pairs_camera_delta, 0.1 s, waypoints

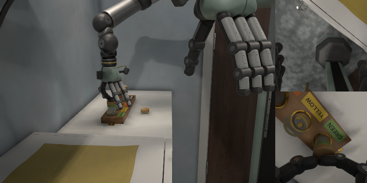R -109 40 991, 1 97 25, 71 17 -69, 3, tips 0 -14 124, 23 87 141, 0 6 126, -23 89 140. L 129 -29 395, 2 97 25, -41 -22 88, 126, tips 0 76 145, 23 -74 147, 0 -74 147, -23 -74 147. Base. Camera 360, -2 -97 -25

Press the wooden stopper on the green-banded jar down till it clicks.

R: position x=+8 y=-8 z=-2 rotation rx=+0.0 ry=-0.8 rz=-0.4 grip=-1 thumb thumb_x=+0 thumb_y=+1 thumb_z=+2 index index_x=+0 index_y=-3 index_z=+2 middle middle_x=+0 middle_y=+0 middle_z=+1 ring ring_x=+0 ring_y=+0 ring_z=+0 | L: position x=+1 y=+0 z=-1 rotation rx=+0.0 ry=+0.0 rz=+0.1 | base forward=-1 left=+0 turn_left=+0.0
